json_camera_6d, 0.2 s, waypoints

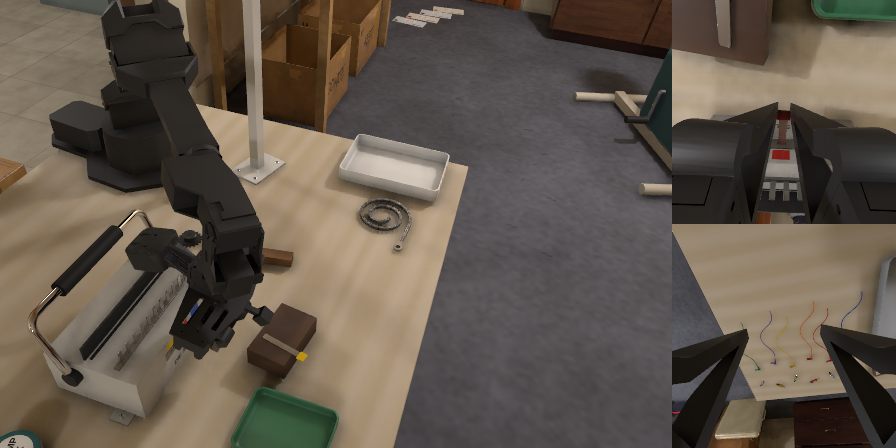R -442 368 191, -9 77 63, 45 -53 72, 66. L -152 146 703, -24 69 69, -34 61 -72, 11. Camera 631, 6 -76 -65
{"right": {"position": [-0.442, 0.368, 0.191], "rotation": [-0.888, -0.346, 0.302, 0.450, -0.529, 0.719], "gripper": 0.066}, "left": {"position": [-0.152, 0.146, 0.703], "rotation": [0.911, 0.404, -0.084, -0.335, 0.605, -0.722], "gripper": 0.011}}

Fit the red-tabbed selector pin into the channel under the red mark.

{"right": {"position": [-0.442, 0.368, 0.191], "rotation": [-0.889, -0.346, 0.301, 0.450, -0.528, 0.720], "gripper": 0.066}, "left": {"position": [-0.155, 0.145, 0.703], "rotation": [0.912, 0.402, -0.085, -0.335, 0.605, -0.722], "gripper": 0.001}}
